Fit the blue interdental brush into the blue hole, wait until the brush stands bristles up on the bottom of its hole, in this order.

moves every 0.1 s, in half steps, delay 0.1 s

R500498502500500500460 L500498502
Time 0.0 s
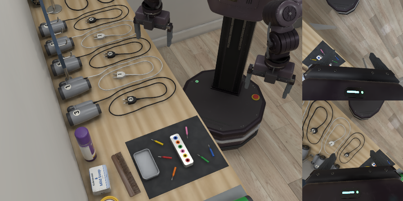C552 R493706483500600500592500462110e484625559 L584713425500600500592500461110e645639468

R499498504494498499460
R493498507487494498460 L502500502
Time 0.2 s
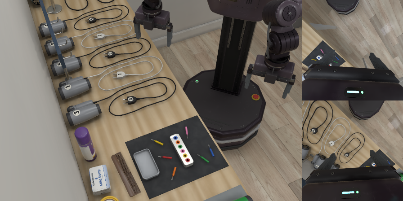C552 R493706483500600498593499462110e483626560 L584713425500600500592500461110e645639468

R484496513477490498500
R481496518469486498460 L501498504
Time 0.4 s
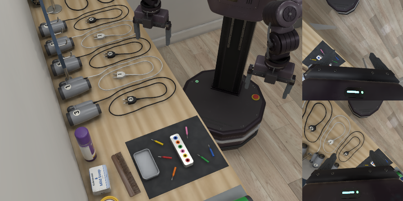C552 R492706484501600493594497465099e482627563 L584713425500600500592500461110e645639468

R481496518461482497460
R481496518453482497460
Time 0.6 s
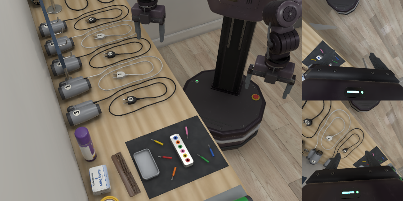C552 R490706486503598480595492471070e476631572 L584713425500600500592500461110e645639468

R488500512450482495460
R494502503453484497472
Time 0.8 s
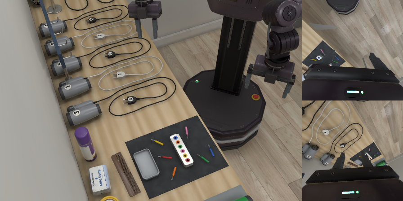C552 R488706488506592462597485480041e470641585 L584713426500600500592500461110e645639468

R501502494456486496500
R510504486460486495500
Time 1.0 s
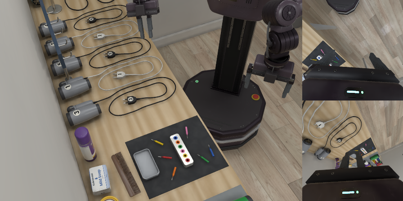C552 R487706487512582444598480492020e463667597 L584713426500600500592500462110e645639468

R516508479462486495500e492670500
R525512463458486492500e512678489 Le496502499
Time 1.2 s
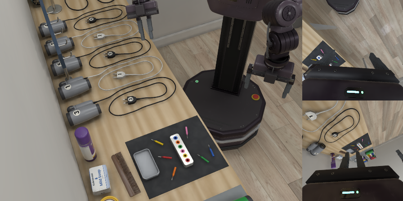C552 R488707485516572433598478500020e462686597 L584713425500600500592500462110e645638469

R538514444449484489500e535662491
R545518428454484493500e533608492
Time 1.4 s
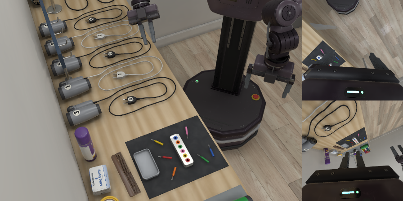C552 R491708480522562424597475508020e463696596 L584713426500600500592500461110e645639468

R553514418462486495500e514550479
R553510416475490499500e495522454
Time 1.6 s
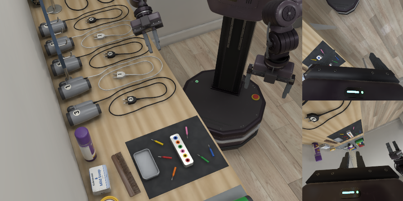C552 R498711469530545416595475520020e467711594 L584713425501600500592500462110e645639468

R544510420486492503500e491518431
R542512421497492505500e501534398
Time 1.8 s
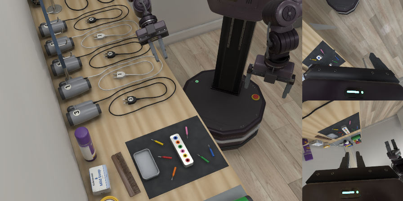C552 R503712460532541414594477524020e466713586 L584713425501600500592499462110e645639468

R549516417506492509500e510538372
R556524412511494514500
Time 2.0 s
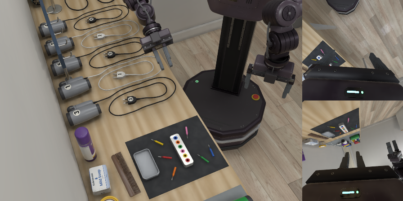C552 R506713453533542416594479526020e467716580 L584713425501600500592499461110e645639468

R557536407518494517500
R558552409523494516500
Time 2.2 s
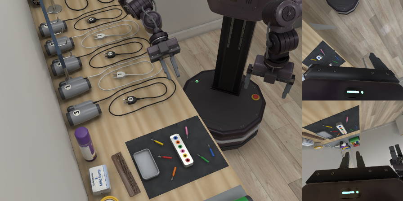C552 R514718440532550420595484528020e470719557 L584713425501600500592499462110e645639468

R555566416525496515500
R552576421528498517500
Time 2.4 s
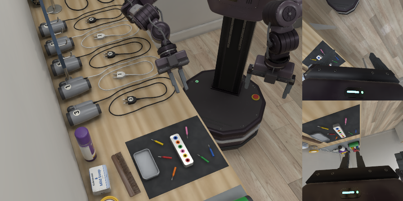C552 R521725430531559426595487529020e475718543 L584713425501600500592500462110e645639468

R549578425528500517500
R549580427525500515500
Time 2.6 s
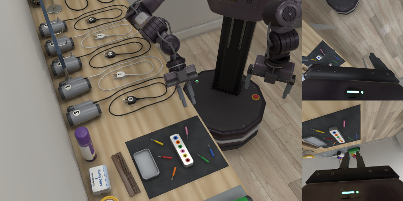C552 R527734421527569433595490529020e481716531 L584713425500600500592500462110e645639468

R551580429525502515500
R548574434523502516500
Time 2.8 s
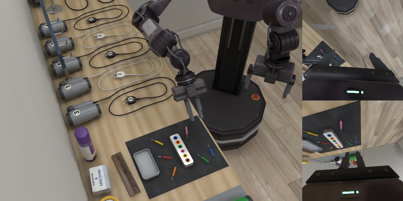C552 R531741415525574438595492529020e485715526 L584713425500600500592500462110e646639468

R540562443519502515500
R530548457516504511500
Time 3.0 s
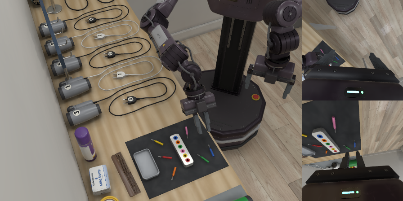C552 R537749407520581445596495528020e494711516 L584713425500600500592500462110e646639468

R523534471512504510500
R513522481507504507500
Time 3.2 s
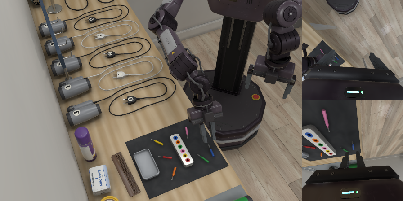C552 R541754403516585449596498527020e502707509 L585713425500600500592500462110e646639468

R506514489503504506500
R503508495
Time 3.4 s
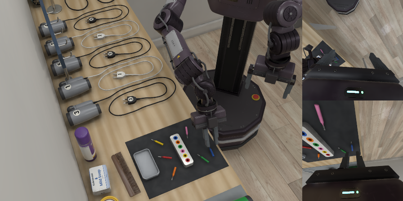C552 R543756401514586451596500526020e508705506 L585713425500600500592500462110e646639468

hold
R498498502500500500500
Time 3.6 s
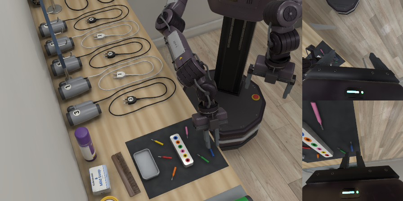C552 R543757400513586451597500526020e510704505 L585713425500600500592500462110e646639468

hold
hold
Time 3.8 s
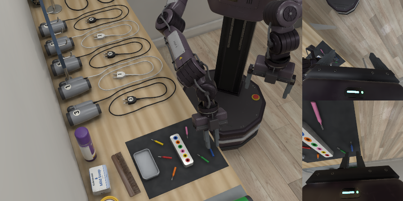C552 R543757400512586451597500526020e510704505 L584713425500600500592500461110e646639468

R499500504
R498504502
R498508500
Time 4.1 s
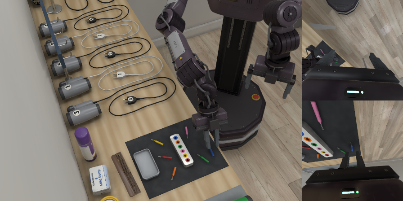C552 R543757400513586451597500526020e510704505 L585713425500600500592500462110e646639468

R498510500500498500500
R498510502
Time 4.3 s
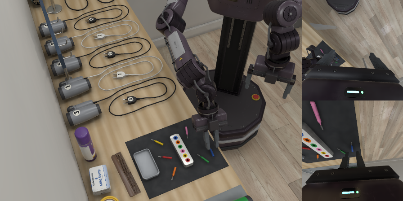C552 R543759399513587451597501526020e510704505 L585713425500600500592500462110e646639468

R498510502
R498508502
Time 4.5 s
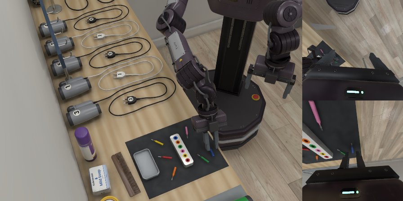C552 R543760399513587452596500527020e511704505 L585713425500600500592500462110e646639468

R501508504
R501508504
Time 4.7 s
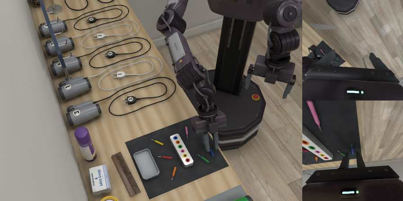C552 R543761399513587452596501527020e511705505 L585713425500600500592500462110e646639468

R499510504
R499510504
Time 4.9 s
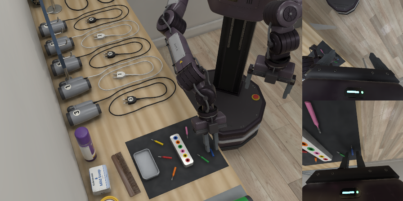C552 R543762399513587452596501527020e511705505 L585713425500600500592500462110e646639468

R499510504
R499508504
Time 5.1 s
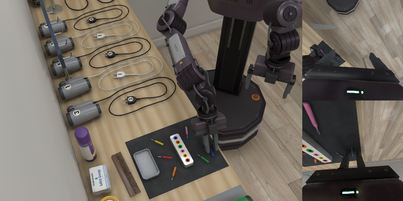C552 R543764399513587452596500526020e511706506 L585713425500600500592500462110e646639468

R499508504
R498510502
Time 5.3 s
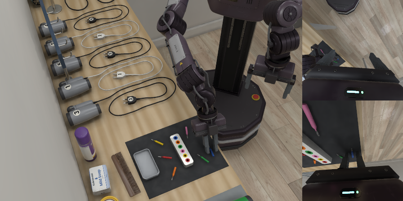C552 R543764399513586451596500527020e511706506 L585713425500600500592500462110e646639468

R498498502
hold
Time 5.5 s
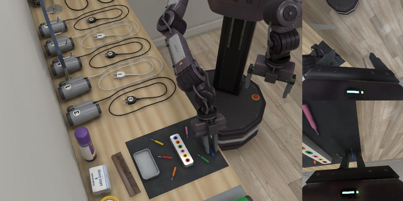C552 R543764399513586451596500527020e511706506 L585713426500600500592500461110e646639468

hold
hold
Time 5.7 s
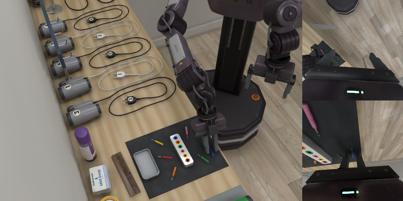C552 R543764399513587452596500527020e511706505 L584713425500600500592500462110e645639468

hold
hold
R499498506
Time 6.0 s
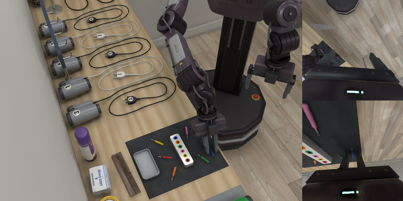C552 R543764399513587452596500527020e511706505 L585713425500600500592500462110e646639468

R500498508500500500479
hold
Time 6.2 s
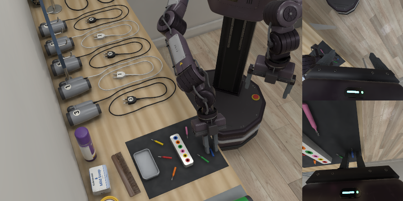C552 R543764399513587452596500526020e511706506 L585713425500600500592500462110e646639468

hold
hold
